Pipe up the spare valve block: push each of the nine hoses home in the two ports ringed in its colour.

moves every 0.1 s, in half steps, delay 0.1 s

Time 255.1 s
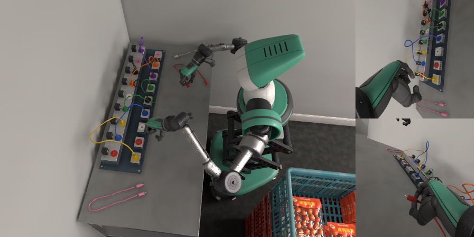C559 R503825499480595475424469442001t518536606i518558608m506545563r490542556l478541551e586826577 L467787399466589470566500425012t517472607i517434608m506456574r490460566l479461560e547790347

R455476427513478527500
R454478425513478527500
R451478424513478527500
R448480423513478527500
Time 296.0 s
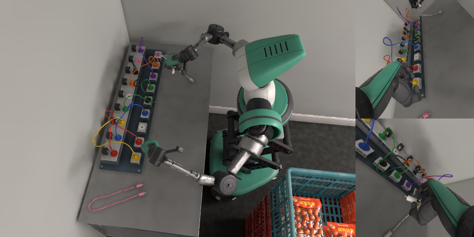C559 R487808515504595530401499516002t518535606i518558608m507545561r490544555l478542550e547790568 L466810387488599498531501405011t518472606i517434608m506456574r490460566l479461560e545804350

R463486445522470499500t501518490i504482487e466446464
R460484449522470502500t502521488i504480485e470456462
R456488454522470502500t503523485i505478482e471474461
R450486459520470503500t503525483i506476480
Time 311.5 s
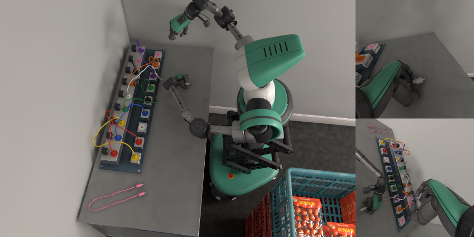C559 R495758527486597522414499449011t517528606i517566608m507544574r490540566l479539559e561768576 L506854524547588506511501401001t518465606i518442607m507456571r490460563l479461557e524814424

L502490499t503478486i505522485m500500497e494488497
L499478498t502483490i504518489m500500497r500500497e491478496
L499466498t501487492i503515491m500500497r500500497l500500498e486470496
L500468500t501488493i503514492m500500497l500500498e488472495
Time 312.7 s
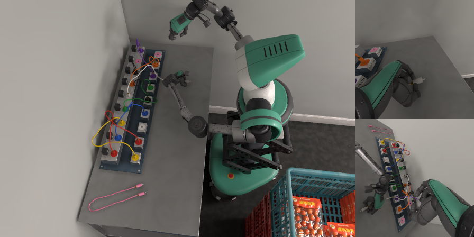C559 R495758527486597522414499449011t517528606i517566608m507544574r490540566l479539559e561768576 L506847524548588506511500401002t518466606i519442608m507455562r490458556l478459551e521808423

L500496500
L499472498e492476493
Re505494502 L497440495e487456489
L494416490498498505500e486446483
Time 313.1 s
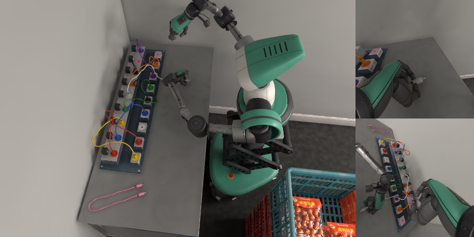C559 R495758527486597522414499449011t517528606i517566608m507544574r490540566l479539559e562768576 L505841524548588506511500401002t518466606i518442608m507455562r490457556l478459551e520804422

L495404482500498512500e485444476
L492404473498500522500t502483490i504517489l500499500
L487410464496500530500t502480488i504519487
L481420453496498534500t503478485i505521484
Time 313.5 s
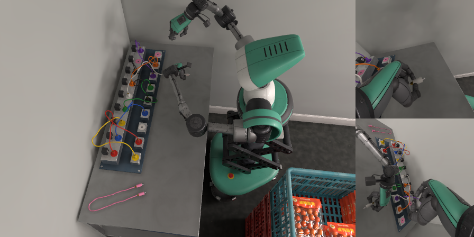C559 R495758527486597522414499449011t517528606i517566608m507544574r490540566l479539559e562767577 L502819517531595504512501401002t518466606i518442608m507455562r490457556l478458551e517791415

L478432444496498534500t504475483i506523482
L473444435494498535500t504473481i506525479
L469458428495498537500
L465472424495500537500
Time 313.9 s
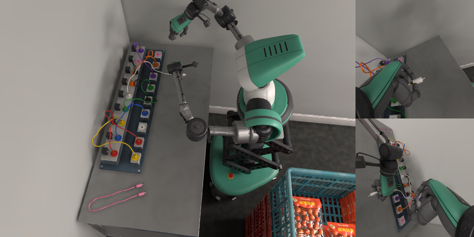C559 R495758527486597522414499449011t517528606i517566608m507544574r490540566l479539559e562767577 L495809502504600502514501401002t518465606i518442608m507455562r490457556l478458551e516782402

L464482422496500534500
L463488420496498534500
L461496421495498537500
L459502422495500537500
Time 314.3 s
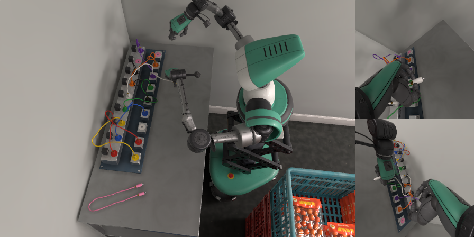C559 R495758527486597522414499449011t517528606i517566608m507544574r490540566l479539559e562767577 L486807485477597499515502401002t518465606i518442608m507455562r490457556l478458551e519781386

L459508422494500535500
L457512423494498535500t504475482i506525480e528504432
L458514425494498535500t503478485i505522483r500499499e532506434
L457516426495500537500t503479487i505521485e534514438
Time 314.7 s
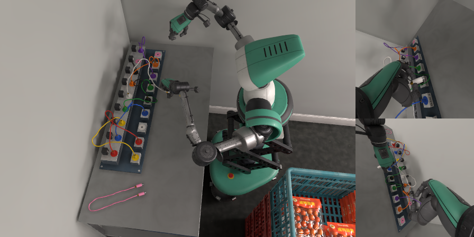C559 R495758527486597522414499449011t517528606i517566608m507544574r490540566l479539559e562767577 L477809471455589495515502401002t518465606i518442608m507455562r490457556l478458551e525782371

L453520428495500537500t502483490i504517488m500499499l500500499e536518441
L450522430497498536500t502488493i503514492
L447522433497498536500
L445526437494500535500m500500501l501500500
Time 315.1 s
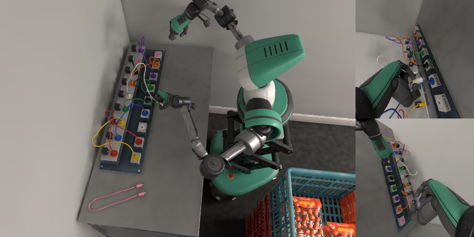C559 R495758527486597522414499449011t517528606i517566608m507544574r490540566l479539559e562767577 L465813455433574492516504401002t518466606i518442608m507454561r490457555l477458550e533787359

L440528442494500535500
L435534449497498536500t501486492i503514491l501500501
L432544460497498536500t501485491i503515490
L438558475497500527500t502482489i504518488r500500501
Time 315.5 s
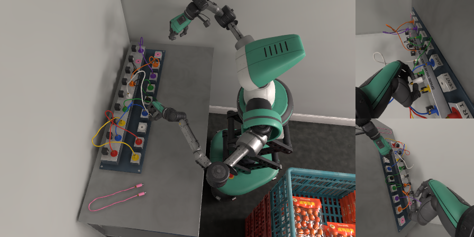C559 R495758527486597522414499449011t517528606i517566608m507544574r490540566l479539559e562767577 L451820444416554489516504401002t518466606i519442608m507454562r490456555l478458550e538794354

L449568487498500517500t502479487i504520485
L466564496499500510500t503477485i505523483
L482550501t504474482i506524480
L494526501501500502500t504473481i506525479
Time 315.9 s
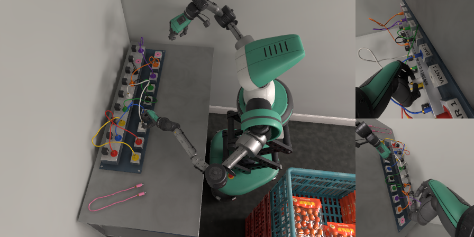C559 R495758527486597522414499449011t517528606i517566608m507544574r490540566l479539559e562767577 L442834442412546488515504401002t518465606i518442608m507454563r490457556l478458551e537802357

L498508501
Lt503476484i505523482r500500499
Lt503480488i505520486m500500498r500499498l500499499
Lt502484491i504517489
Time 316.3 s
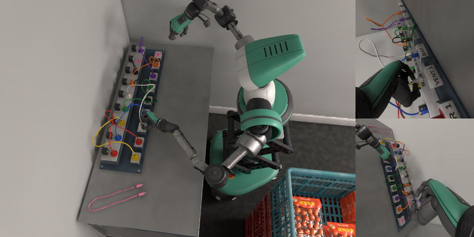C559 R495758527486597522414499449011t517528606i517566608m507544574r490540566l479539559e562767577 L442834442412546488515504401002t518465606i518442608m507454562r490456556l478458551e537803357

Lt502488493i503513492
Lm500500501l500501500
L501496502r500501500
hold
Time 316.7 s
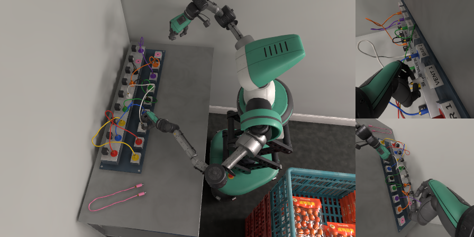C559 R495758527486597522414499449011t517528606i517566608m507544574r490540566l479539559e562767577 L442834442412546488515504401002t519466606i518442608m507454562r490456555l477458550e537802357

L500498500t501486492i503514491r500501501l501500501
hold
Lt501485492i503515490
Li503516490
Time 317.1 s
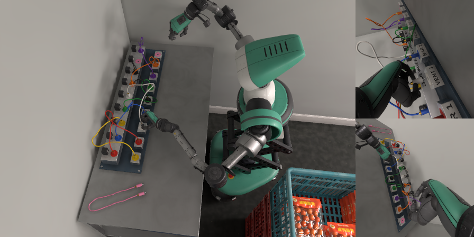C559 R495758527486597522414499449011t517528606i517566608m507544574r490540566l479539559e562767577 L442834442412546489515504401002t518466606i519442608m507454562r490457556l478458551e537802357

hold
hold
hold
hold
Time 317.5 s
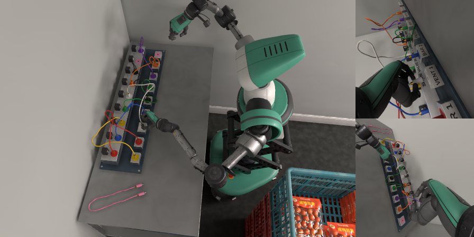C559 R495758527486597522414499449011t517528606i517566608m507544574r490540566l479539559e562767577 L442834442412546488515504401002t518466606i518442608m507454562r490457556l478458551e537802357

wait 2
L493502499498500501500e495494503
L488506500497500502500e492494507
L491508500
L496508500
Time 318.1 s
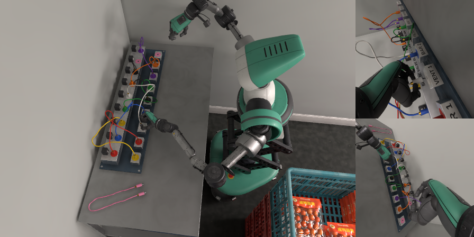C559 R495758527486597522414499449011t517528606i517566608m507544574r490540566l479539559e562767577 L440835442412545488515503401002t518466606i518442608m507454562r490457556l478458551e536802358

L500510500
L503510501
L504510500503500501500
L504512500504500500500t503483490i504517489
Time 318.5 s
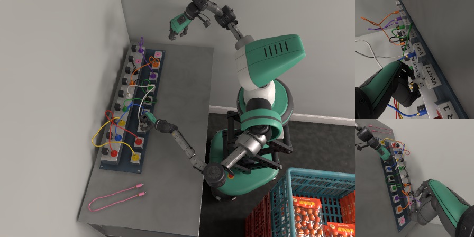C559 R496758527486597522414499449011t517528606i517566608m507544574r490540566l479539559e562767577 L440836442411545488515504401002t517466606i518442608m507454562r490457556l478458551e536803358

L504514500506500499500t503480488i504519486
L504516500506500499500t504478486i505521484
L503516498t505475483i506523481
Lt506473481i506525479
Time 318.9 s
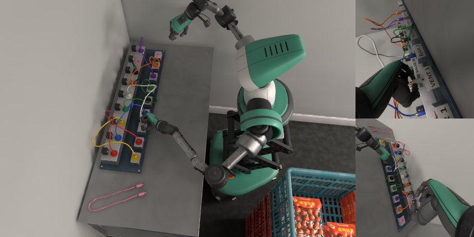C559 R496758527486597522414499449011t517528606i517566608m507544574r490540566l479539559e562767577 L441837442411545490515507401002t516465606i518442608m507454562r490457556l478458551e537805358

L500512500t506472480i507527478
hold
hold
L497518499504500500500
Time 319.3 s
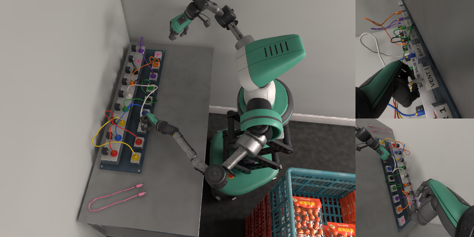C559 R496757527486597522414499449011t517528606i517566608m507544574r490540566l479539559e562767577 L441837442411545490515508401002t516465606i518442608m507454562r490457556l478458551e537805358

L495524498510500501500
L497530499512500500500
L497534499513500499500
L497538499511500499500
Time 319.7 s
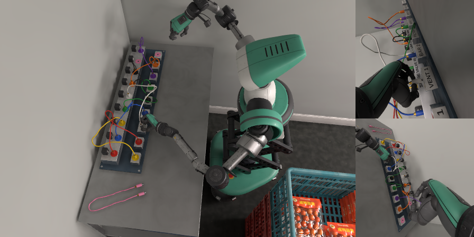C559 R496757527486597522414499449011t517528606i517566608m507544574r490540566l479539559e562767577 L440838442410544494514516402002t514464606i518441608m507454562r490457556l478458551e539810358

L498542497510500497500
L496534497508500498500
L496534497506498499500
L495532498505498497500
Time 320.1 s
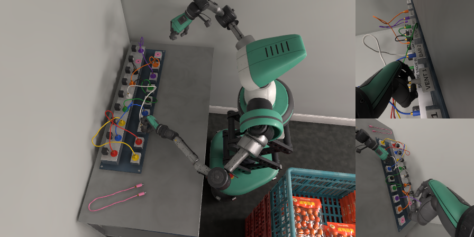C559 R496757527486597522414499449011t517528606i517566608m507544574r490540566l479539559e562767577 L441840442410543497514522404001t512464605i518441608m507454562r490457556l478458551e541814358

L496530500
L497520502491500496500
L497510502479500496500
L497502504477500496500
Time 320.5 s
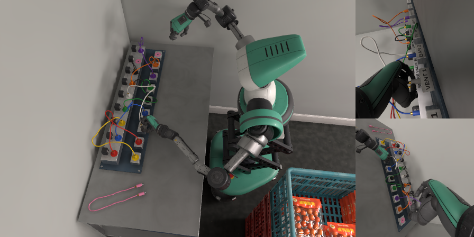C559 R496758527486597522414499449011t517528606i517566608m507544574r490540566l479539559e562767577 L441839442411545493515514402001t514464605i518442608m507454562r490457556l478458551e540810357

L499496503483500498500
L499496503492500498500
hold
Lt506475482i506526481
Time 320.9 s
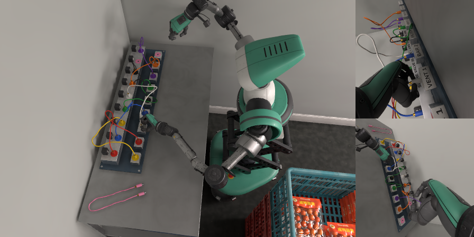C559 R495757527486597522414499449011t517528606i517566608m507544574r490540566l479539559e562767577 L440839442411545491515509402001t515464606i518442608m507454562r490457556l478458551e538806358

Lt506473480i507528479
hold
Lt505478486i505522485
Lt502492496i502509496
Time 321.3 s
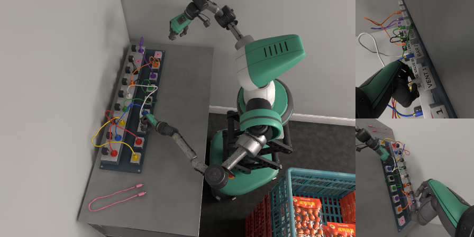C559 R495757527486597522414499449011t517528606i517566608m507544574r490540566l479539559e562767577 L440839442411545491515509401001t515465606i518442608m507454562r490457556l478458551e538806358

L500500500t500501500i501500500
Lt500501500i500499500
Lt500502500i499498500
Lt500502499i499498499
Lt500506501i499494500m500501502r500501501l500501501
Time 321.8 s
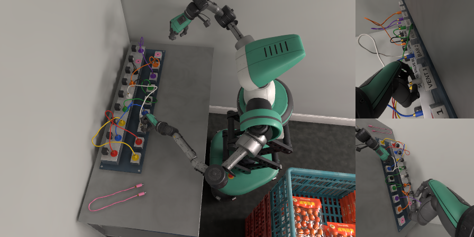C559 R495757527486597522414499449011t517528606i517566608m507544574r490540566l479539559e562767577 L441839442411545491515509402005t515467606i518440608m507454562r490457556l478458551e538806358

Lt501507500i499493499m500502506r500501502
Lt501504500m500502507r500502506l501502505
Lt502501500i500498500m500502508r500501504l501501504
Lt501499500m500500506r500503505l501502506
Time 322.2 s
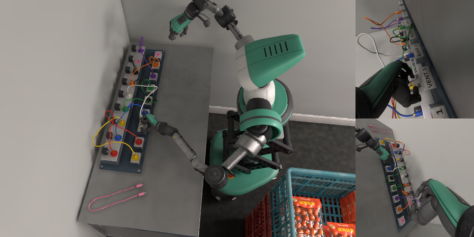C559 R495758527486597522414499449011t517528606i517566608m507544574r490540566l479539559e562767577 L440839442411545491515509402013t516473606i517433607m507457568r490459560l478460553e538806358

Li500501500m500500505r500502503
L504498500i500501500r500501503l500501504
L524484494r500500502l500500502
L546468484
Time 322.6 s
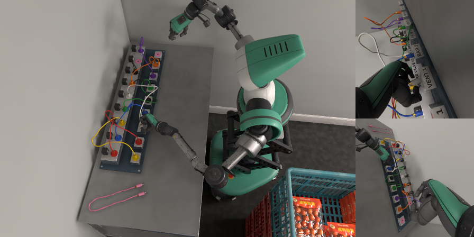C559 R495758527486597522414499449011t517528606i517566608m507544574r490540566l479539559e562767577 L441839442411545491515509402012t517472606i517434608m507457574r490461564l479461559e539806356

L563460465500496496500r500499502
L567460447500492491500
L563464433500490484500
L556470423502486478500
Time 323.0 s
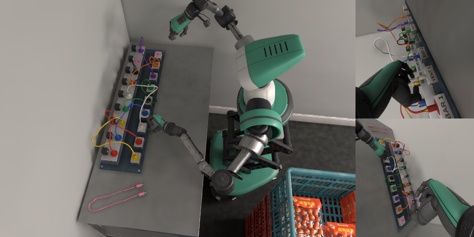C559 R495758527486597522414499449011t517528606i517566608m507544574r490540566l479539559e562767577 L454831433414549488519508402012t517472606i517434608m507457574r490460566l479461559e549799346

L548472418503484476500
L544474414503484476500
L536476409504484477500
L527478405505484477500
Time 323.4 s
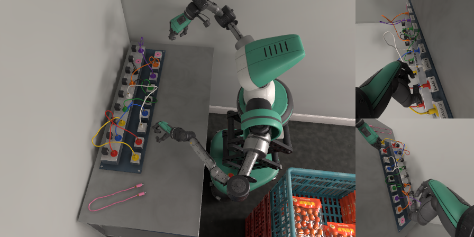C559 R495758527486597522414499449011t517528606i517566608m507544574r490540566l479539559e562767577 L466825413426564479532506405012t517472606i517434608m507457574r490460566l479461559e564791337

L516482402505484477500
L505484401505484477500
L489488401507484476500
L474492403508484477500
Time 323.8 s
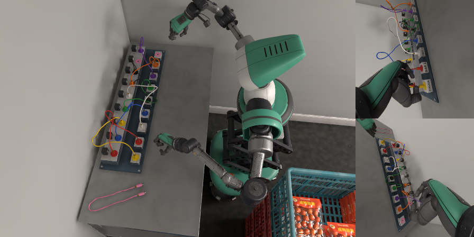C559 R495758527486597522414499449011t517528606i517566608m507544574r490540566l479539559e562767577 L469822395439575476542504409012t517472606i517434608m507457574r490460566l479461559e574787334

L456500408508484477500
L444508415508484477500
L437518423509484479500
L433528429509484479500e442504519
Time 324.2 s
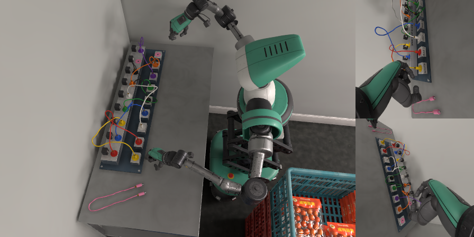C559 R495758527486597522414499449011t517528606i517566608m507544574r490540566l479539559e562767577 L460823376455586475552503415012t517472606i517434608m507457574r490460566l479461559e567789336

L433542437510486481500
L438552445509486484500
L453570460507488487500
L468574475504492491500
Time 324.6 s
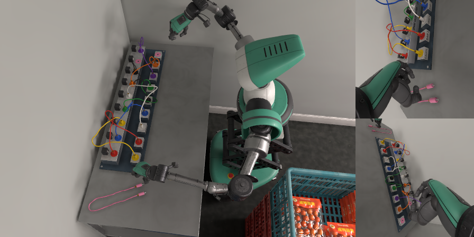C559 R495758527486597522414499449011t517528606i517566608m507544574r490540566l479539559e562767577 L447833363470593479561501421012t517472606i517434608m507457574r490460566l479461559e555791342

L483566486
L494548497
L500524500
hold
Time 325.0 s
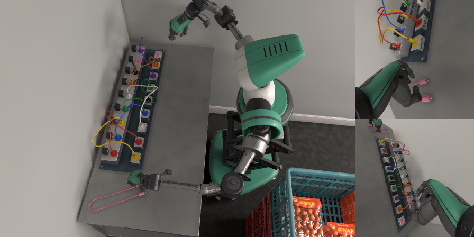C559 R495758527486597522414499449011t517528606i517566608m507544574r490540566l479539559e562767577 L444846361473594479562501422012t517472606i517434608m507457574r490460566l479461559e552794343

L502500499
hold
hold
hold
L501508502
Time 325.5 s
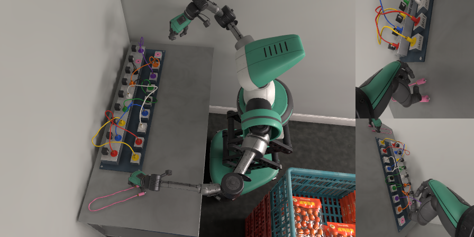C559 R495758527486597522414499449011t517528606i517566608m507544574r490540566l479539559e562767577 L444846361473594479563501422012t517472606i517434608m507457574r490460566l479461559e552794343

L500516504
L500522504
L501522502
L500520500
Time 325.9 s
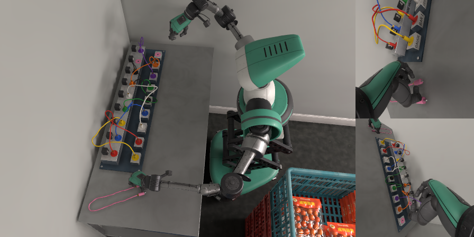C559 R495758527486597522414499449011t517528606i517566608m507544574r490540566l479539559e562767577 L444850361473594479563500422012t517472606i517434608m507457574r490460566l479461559e552795344

L500518500
L500512500
Lt501500500
Lt501495500i501505500
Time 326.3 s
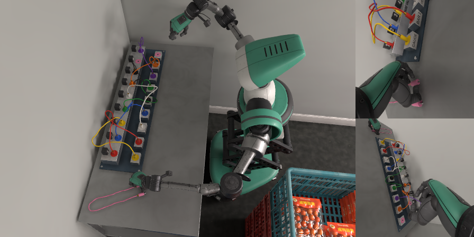C559 R496758527486597522414499449011t517528606i517566608m507544574r490540566l479539559e562767577 L444853361473594479563500422012t517472606i517434608m507457574r490460566l479461559e551796344

hold
Li500505500
Li500505500
Lt500503500i500501500
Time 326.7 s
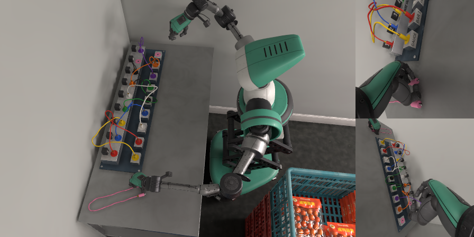C559 R495758527486597522414499449011t517528606i517566608m507544574r490540566l479539559e562767577 L444853361473594479563501422005t518468607i518439608m507457574r490460566l479461559e551796344

Lt501492495i502510494m500500498r500500498l500500499
Lt502480488i504519487m500500497r500500497l501500497
Lt504473483i506523482m500500497
Lt503476486m500500497r500500497
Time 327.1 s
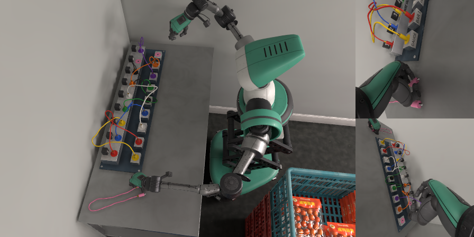C559 R495758527486597522414499449011t517528606i517566608m507544574r490540566l479539559e562767577 L444853361473594479563501422000t518465604i519441607m507457571r490460563l479461557e552796344

Lt503475485i505525482m500500497r500500497l501499498
Li506525482m500500497l501499498
Li506526481m500500497r500500497l500500498
Li506526480m500500497l500500498
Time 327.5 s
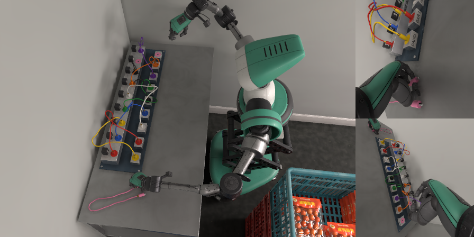C559 R495758527486597522414499449011t517528606i517566608m507544574r490540566l479539559e562767577 L444853361473594479563501422000t518463604i518441607m507457568r490460561l479460555e552796344

Lm500500497r500500497l500500498
L511488503
L528468510m500499497r500499498l500499498
L552458519
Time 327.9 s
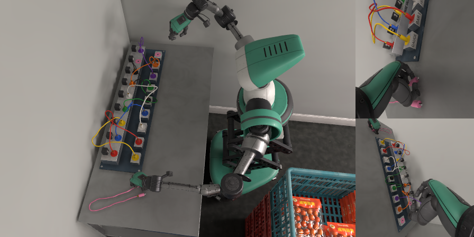C559 R495758527486597522414499449011t517528606i517566608m507544574r490540566l479539559e562767577 L446850362473594479563500422000t518463604i518441607m507457565r491460558l479460552e554795342

L574464530
L588476538502502499500i506526479m500499499r499499499l500499499
L590486544502508499500
L589492549502514499500
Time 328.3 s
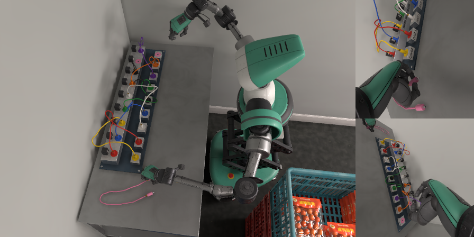C559 R495758527486597522414499449011t517528606i517566608m507544574r490540566l479539559e562767577 L463844370472594480561501421000t518463604i518441607m507455563r490459557l478459551e569791336

L585494554502522499500r500498499
L578496562502526499500
L571498570502528499500
L561498578502528499500
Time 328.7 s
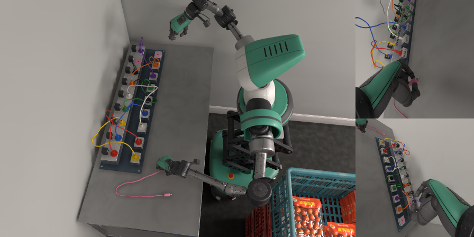C559 R495758527486597522414499449011t517528606i517566608m507544574r490540566l479539559e562767577 L480843383469594485546501411000t518463604i519441607m507455563r490457556l478459551e579788334

L554496585502528499500
L545498589499528498500
L537500592499528498500
L529500594502528499500
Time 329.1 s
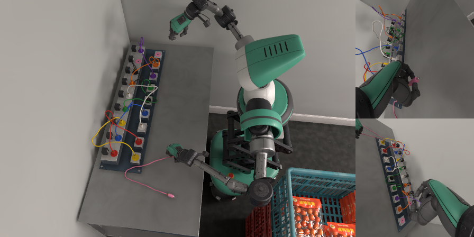C559 R495758527486597522414499449011t517528606i517566608m507544574r490540566l479539559e562767577 L490843404466594492525500403000t518463604i519441607m507455563r490457556l478459551e576788334

L524498597502528499500
L522498598500528500500e439514518
L518500598501526502500e435512522
L515500597501526502500e430510527
